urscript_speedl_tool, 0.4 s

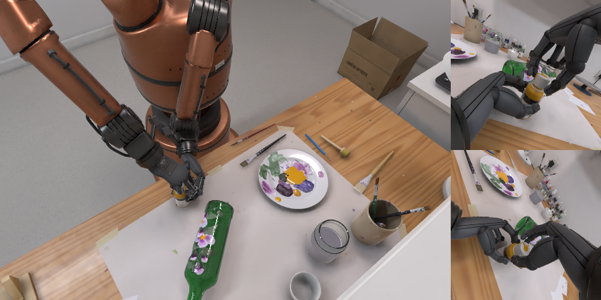R -112 645 349, -1 100 1, 90 1 -44, 36, tips 13 15 104, 20 64 105, 6 64 105, -8 34 55. L -113 691 347, -45 26 -86, -89 0 46, 28, tips 13 -19 104, 20 -60 105, 6 -60 105, -8 -36 47. Camera 1490, 0 82 58, 100 0 0

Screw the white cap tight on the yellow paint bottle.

speedl(in_tool([-0.005, -0.003, -0.001, 0.00, 0.00, -1.12]), a=5) # right
rq_move(142) # right
set_thumb([0.000, 0.000, 0.000]) # right
set_index([0.000, 0.000, 0.000]) # right
set_middle([0.000, 0.000, 0.000]) # right
set_ring([0.000, 0.000, 0.000]) # right
speedl(in_tool([0.000, 0.000, 0.000, 0.00, 0.00, 0.00]), a=5) # left
rq_move(212) # left
set_thumb([-0.004, 0.000, 0.000]) # left
set_index([0.000, 0.000, 0.000]) # left
set_middle([0.000, 0.000, 0.000]) # left
set_ring([0.000, 0.000, 0.000]) # left
